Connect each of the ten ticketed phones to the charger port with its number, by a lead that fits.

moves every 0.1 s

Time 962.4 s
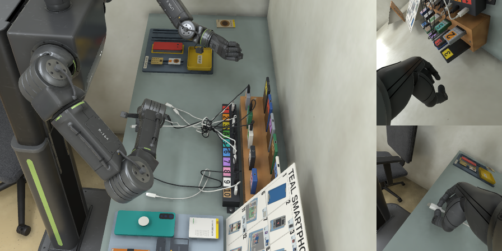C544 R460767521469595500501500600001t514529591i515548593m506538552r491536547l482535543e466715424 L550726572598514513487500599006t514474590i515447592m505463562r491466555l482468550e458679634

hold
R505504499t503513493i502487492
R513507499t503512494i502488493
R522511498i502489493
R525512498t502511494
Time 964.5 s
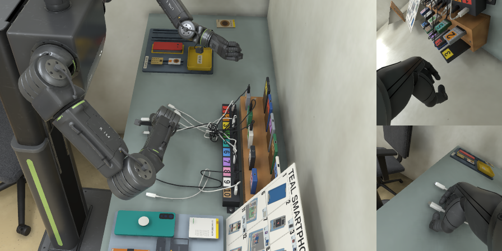C544 R470775520469595500501500600012t514522590i515556591m505536562r492534554l482533549e467716427 L550726572598514513487500599006t514474590i515447592m505463562r491466555l482468550e458679634

Rt500507498i501492498m500500497r500500498l500500498
Rt501508498i501492497l501500498
Rt501507498i501494498m501500497r500500498l501500498
Rt500497501i499505502m500500502r500500502l500500502
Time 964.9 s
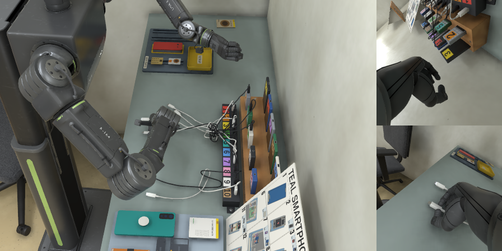C544 R470775520469595500501500600002t515529589i516549589m505536558r492534552l483533548e467716427 L550726572598514513487500599006t514474590i515447592m505463562r491466555l482468550e458679634

Rt500494502i499507503m500501503r500500502
Ri499507503
Ri500503501m500500502r500500502
Rt500499501
